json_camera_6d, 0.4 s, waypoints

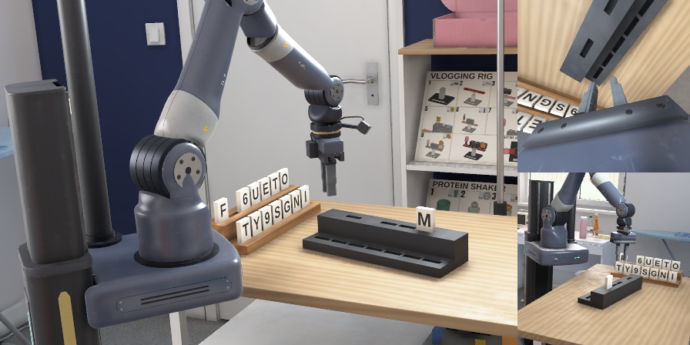R 159 36 1916, 7 97 25, 19 23 -96, 26. Base. Camera 1472, -7 -97 -25
{"arm": {"position": [0.159, 0.036, 1.916], "rotation": [0.980, -0.113, 0.165, 0.188, 0.229, -0.955], "gripper": 0.026}, "base": [0.000, 0.000, 0.000]}

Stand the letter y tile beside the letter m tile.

{"arm": {"position": [0.054, 0.030, 1.966], "rotation": [0.774, -0.203, 0.600, 0.630, 0.149, -0.763], "gripper": 0.026}, "base": [0.000, 0.000, 0.000]}
